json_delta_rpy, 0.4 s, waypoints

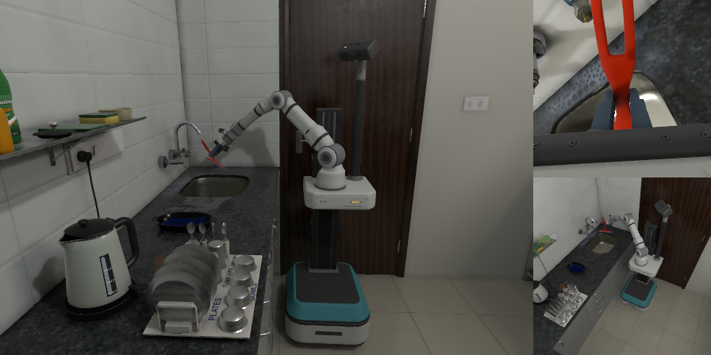R -245 -686 969, 13 -71 -69, -82 31 -48, 18. Base. Camera 1716 -200 1419, -96 -7 -29, -7 100 -2

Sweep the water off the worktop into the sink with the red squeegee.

{"arm": {"position": {"x": 95.7, "y": 47.6, "z": -18.6}, "rotation": {"roll": 17.6, "pitch": -14.5, "yaw": -7.8}, "grip": 0.08}}
